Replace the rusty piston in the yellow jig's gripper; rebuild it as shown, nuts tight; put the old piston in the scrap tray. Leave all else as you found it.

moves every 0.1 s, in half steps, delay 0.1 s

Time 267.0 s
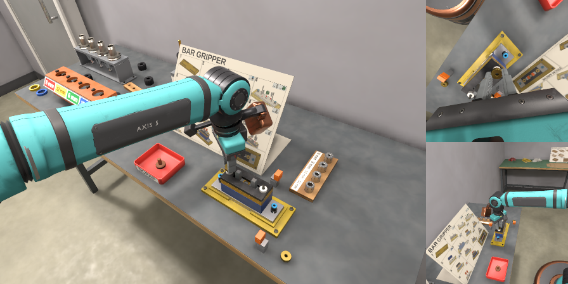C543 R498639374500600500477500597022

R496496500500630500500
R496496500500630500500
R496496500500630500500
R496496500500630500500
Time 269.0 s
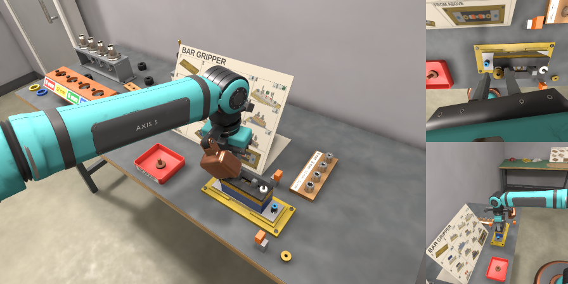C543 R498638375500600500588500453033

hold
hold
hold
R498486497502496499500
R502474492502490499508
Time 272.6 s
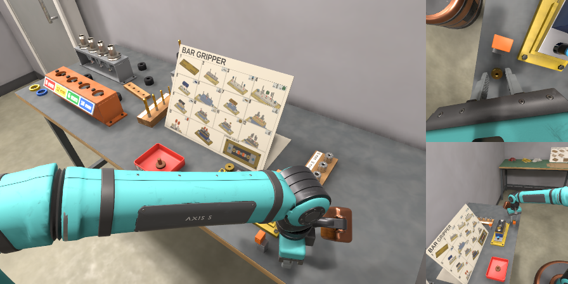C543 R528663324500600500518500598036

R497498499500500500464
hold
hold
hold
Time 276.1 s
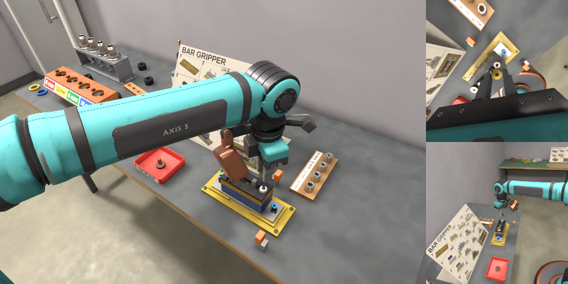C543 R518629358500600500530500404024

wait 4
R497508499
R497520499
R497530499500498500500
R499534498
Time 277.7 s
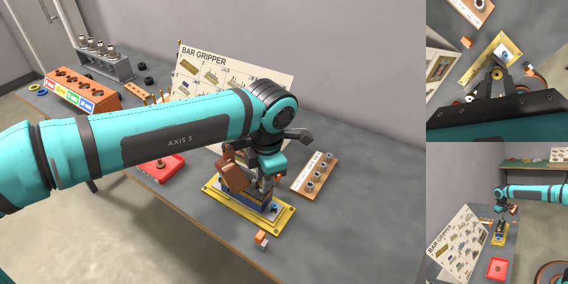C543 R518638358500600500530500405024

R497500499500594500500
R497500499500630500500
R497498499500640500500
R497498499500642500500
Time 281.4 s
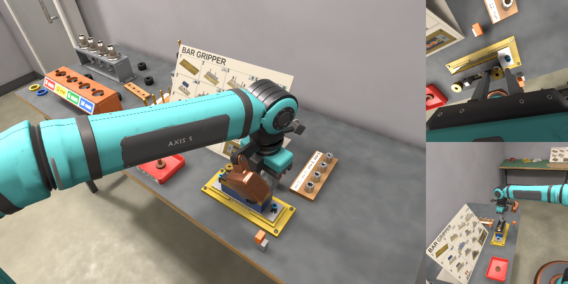C543 R518638358500600500568500426034

hold
hold
R497496499500476500500
R497494499500436500500
R497494499500398500500
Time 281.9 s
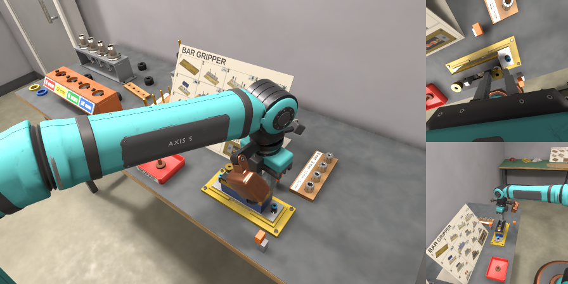C543 R518638358500600500570500428028

R499496498502376499500
R499496498502368499500
R497496499501366497500
R497496499499366498500
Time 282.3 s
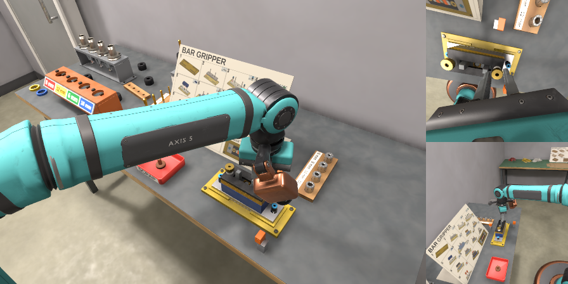C543 R519638358499600500599501485028

R497498499499366498500
R497498499500368500500
R497498499502368499500
R497496499502368499500
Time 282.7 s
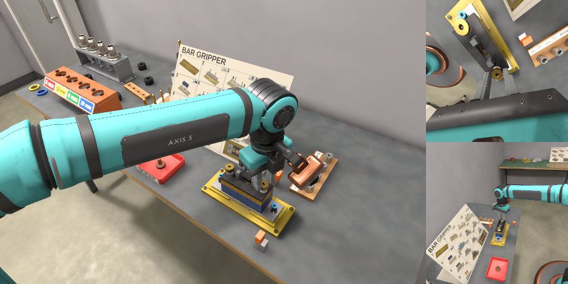C543 R519638358500600500581500559028

R496496498502366499500
R499496498500366500500
R499498498500366500500
R499498498500368500500
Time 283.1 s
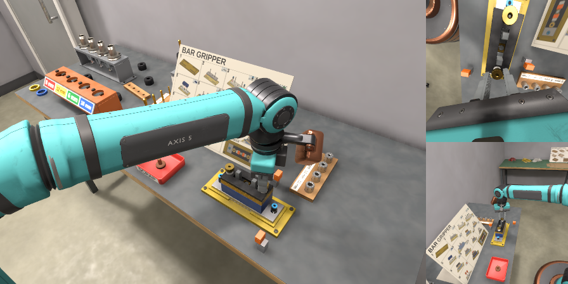C543 R518638358500600500516500599028

R497498499502368499500
R496496498502368499500
R497496499502366499500
R497498499500366500500
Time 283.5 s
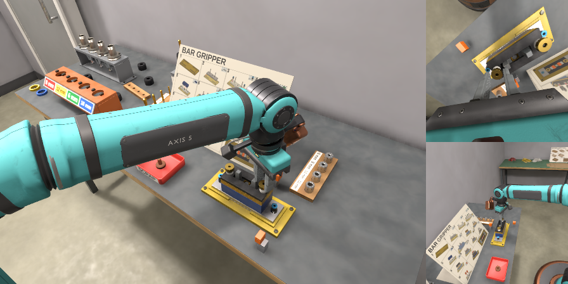C543 R518638358500600500442500581028

R497498499500366500500
R497498499500368500500
R499496498500368500500
R499496498500368500500
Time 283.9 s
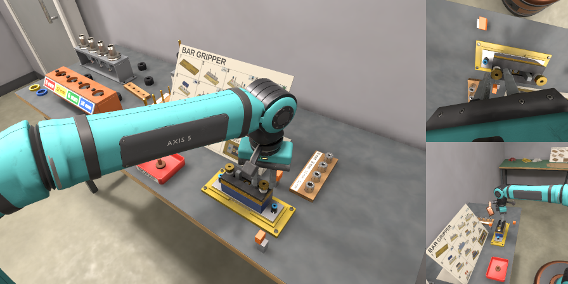C543 R518638358500600500401500517028

R499498498500366500500
R497498499500366500500
R497498499500366500500
R497498499500390500500
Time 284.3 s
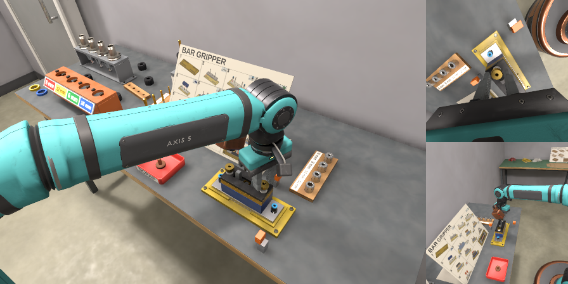C543 R518638358500600500418501442028

R497498499498432501500
hold
hold
hold
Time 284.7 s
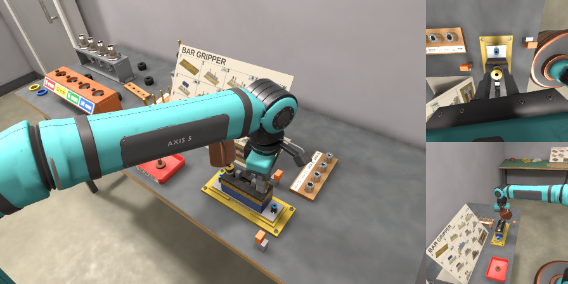C543 R518638358500600500455500411028

hold
R499496498502500499472
hold
hold
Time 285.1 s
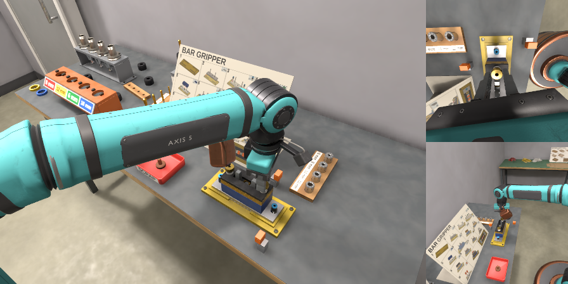C543 R518638358500600500455500411023

hold
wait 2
R497496499500544500500
R497496499500586500500
R497496499500620500500
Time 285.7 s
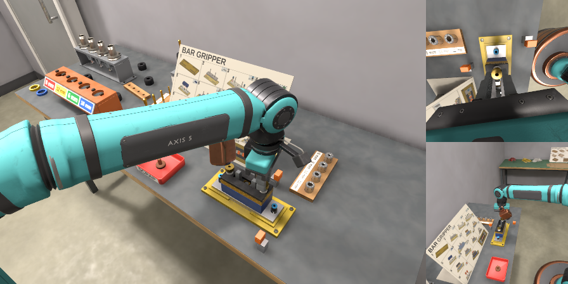C543 R518638358500600500445500416022

R497496499500630500500
R498496497500632500500
R498496497500634500500
R496496498500634500500
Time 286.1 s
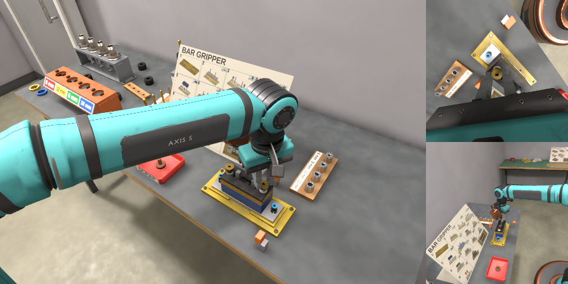C543 R519638358500600500403500476022

R496496498500634500500
R496496498500632500500
R496496498500632500500
R496496498500632500500
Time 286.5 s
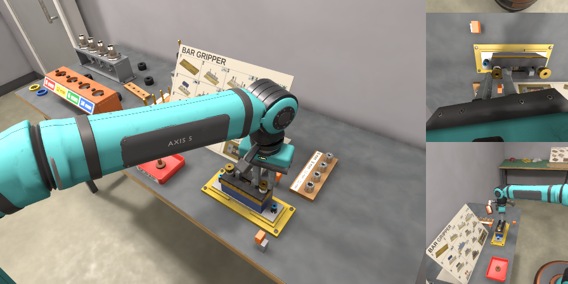C543 R519638358500600501414500552022

R496498498500634500500
R496498498500634500500
R496498498498634501500
R496498498498632501500
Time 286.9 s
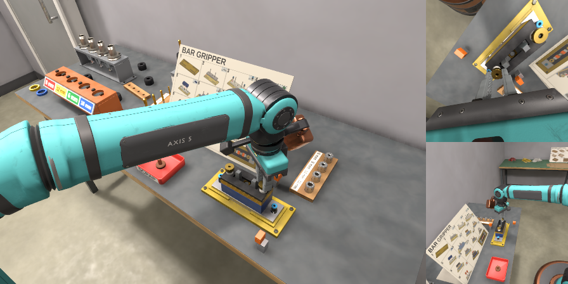C543 R519638358501600501476500597022

R496498498498632501500
R497498499500634500500
R496498500500634500500
R496498500500634500500
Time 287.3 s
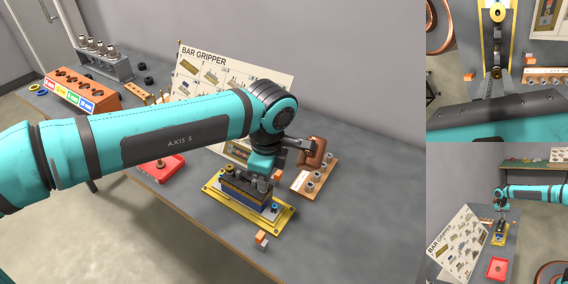C543 R519638358500600500551499586022

R496498500500632500500
R497498499501632502500
R497498499501634502500
R497498499501634502500
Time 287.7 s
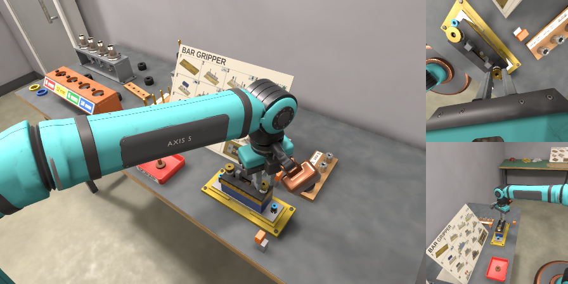C543 R519638358500600500597500525022

R497498499500634500500
R497498499500632500500
R497498499500626500500
R497498499500590500500
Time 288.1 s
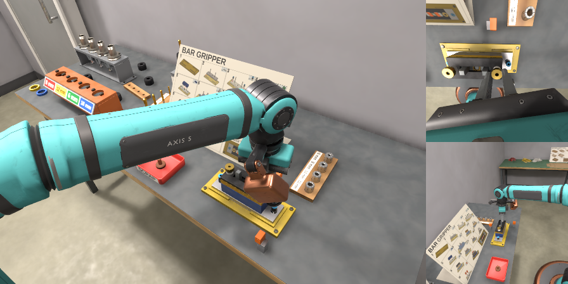C543 R518638358500600500587500450022

R497498499500548500510
R497498499500516500506
R497496499500496500500
R497496499500456500500
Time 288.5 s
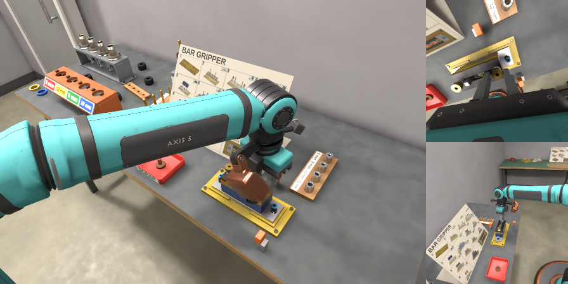C543 R518638358500600500568500426028

R497496499500414500500
R497496499500382500500
R497496499500370500500
R497496499500368500500
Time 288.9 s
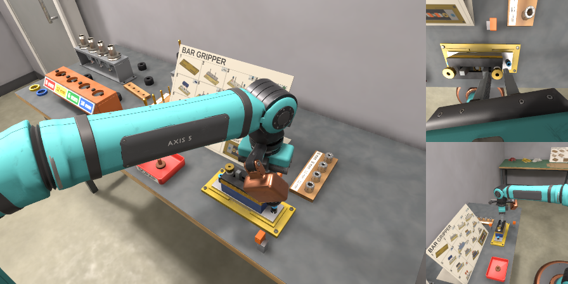C543 R518638358500600500594500467028

R497496499500366500500
R499498498500366500500
R499498498502366499500
R497498499502366499500
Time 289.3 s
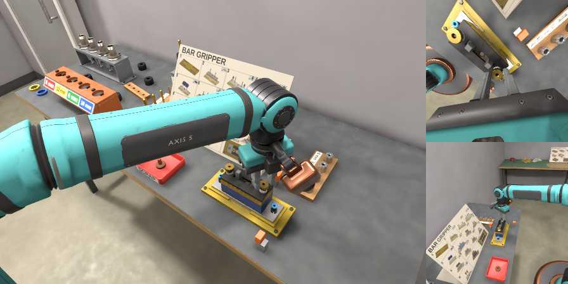C543 R519638358500600500590500543028

R496496498502366499500
R496496498500366500500
R497496499500366500500
R497498499500366500500
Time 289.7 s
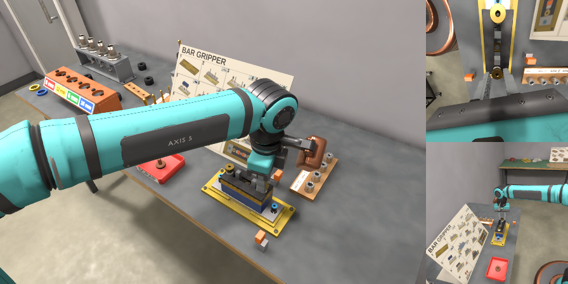C543 R518638358500600500534500594028

R497498499502366499500
R499498498502366499500
R499496498502366499500
R499496498500366500500
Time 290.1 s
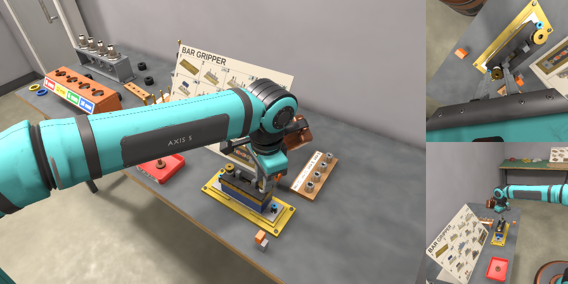C543 R518638358500600500457500590028

R497496499500366500500
R497498499500366500500
R497498499500366500500
R497498499500366500500
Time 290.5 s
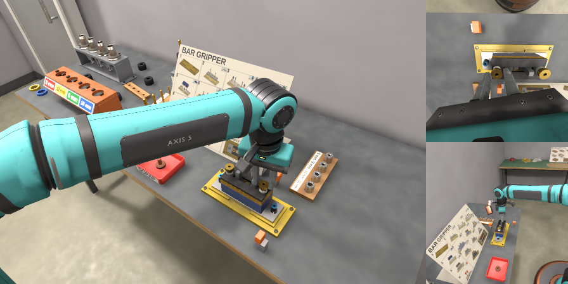C543 R518638358500600500406500533028

R497498499500366500500
R497498499500366500500
R499496498500366500500
R499496498500366500500
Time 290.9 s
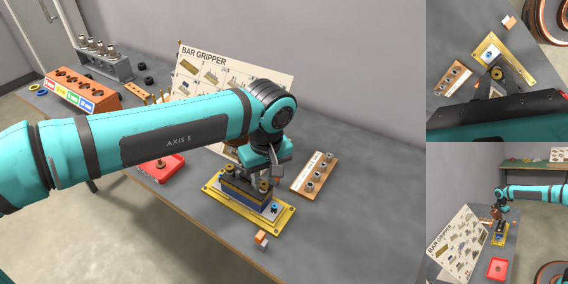C543 R518638358501600500410501457028

R499496498500366500500
R497498499498366501500
R497498499498372501500
R497498499500408500500
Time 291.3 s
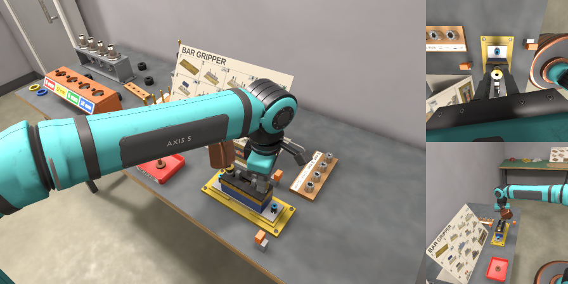C543 R518638358500600500467500406028

hold
R497498499500484500500
R497498499
hold
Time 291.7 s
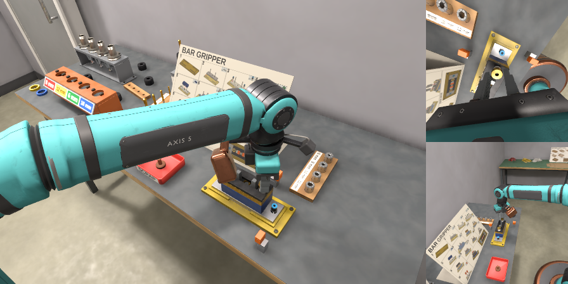C543 R518638358500600500497500400028

R497498499500500500472
hold
hold
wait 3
R497498499500544500500
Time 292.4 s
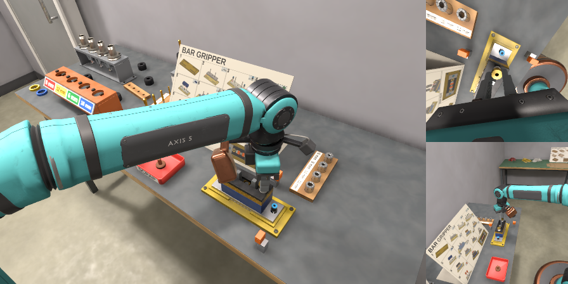C543 R518638358500600500497500400022

R497498499500588500500
R497498499500622500500
R497498499500630500500
R497498499500634500500
